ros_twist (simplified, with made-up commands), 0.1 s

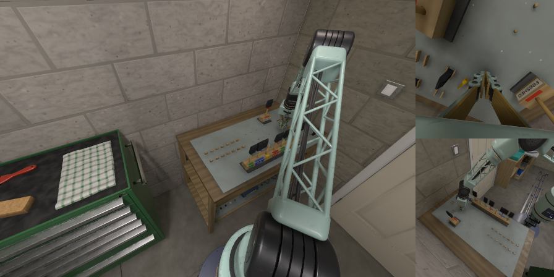R 631 -832 38, 11 -23 -97, 89 45 0, 1. Base. Camera 52 171 860, 63 -34 -70, -48 -88 0

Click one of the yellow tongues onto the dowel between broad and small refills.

twist: {linear: {x: 0.000, y: 0.000, z: 0.032}, angular: {x: 0.04, y: -0.03, z: 0.00}}
gripper: {position: 0.000}
cmd_vel: {linear: {x: 0.000, y: 0.000}, angular: {z: 0.00}}
